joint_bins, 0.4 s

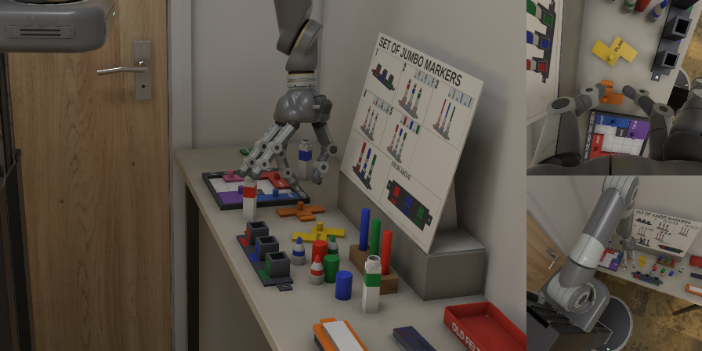R joints 4 57 13 109 123 -34 54, 551 -6 105, 4 -26 -96, -94 -34 5, 28, tips 0 -27 176, 30 124 157, 0 25 178, -30 125 157. Torso joints 969. Base. Camera 328 -1582 691, 8 93 -35, 100 -8 3

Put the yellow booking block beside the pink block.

135 143 116 111 116 133 121 47 128 128 128 128 128 128 128 128 128 128 128 128 128 128 128 128
